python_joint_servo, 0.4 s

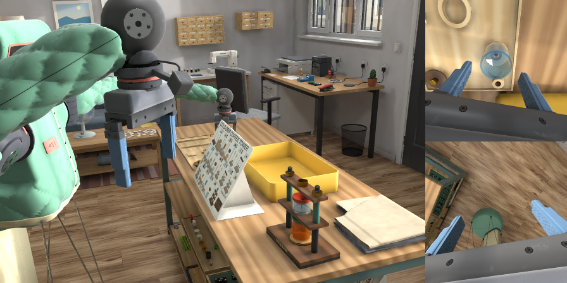R joints 146 81 -118 100 -77 116 -134, 587 -652 521, 0 0 -100, -43 -90 0, 110. L joints 86 79 -95 89 -91 81 -76, 713 716 116, 0 0 -100, 100 7 0, 76. Torso joints 648. Base. Camera 707 -1216 742, -3 95 -32, 100 2 -5
right.servo_j([2.557, 1.415, -2.057, 1.749, -1.336, 2.024, -2.342])
right.gripper.move(0.110)
left.servo_j([1.507, 1.371, -1.661, 1.545, -1.582, 1.411, -1.325])
left.gripper.move(0.076)
torso.move(0.648)
base.move(0.000, 0.000, 0.000)

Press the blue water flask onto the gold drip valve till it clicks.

left.servo_j([1.486, 1.366, -1.664, 1.540, -1.585, 1.388, -1.325])
